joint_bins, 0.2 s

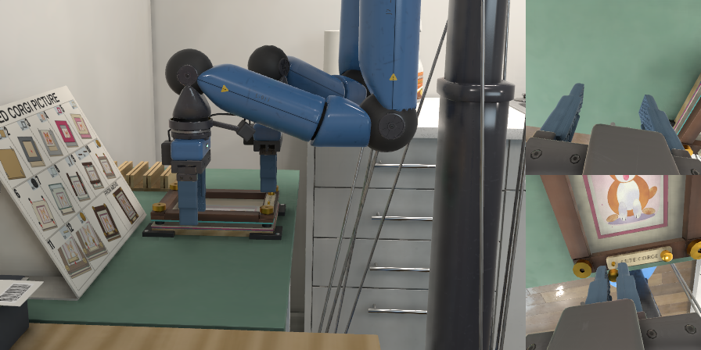R joints -55 -6 116 0 -110 55, 259 37 87, 0 -1 -100, 0 -100 1, 13. L joints 5 -9 119 0 -111 -5, 369 239 92, 0 0 -100, 0 -100 0, 70. Torso joints 739. Base. Camera 176 1349 418, 7 -97 -23, -100 -7 0

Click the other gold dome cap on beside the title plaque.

128 127 125 128 133 128 18 128 128 128 128 128 128 190 128 128 128 128
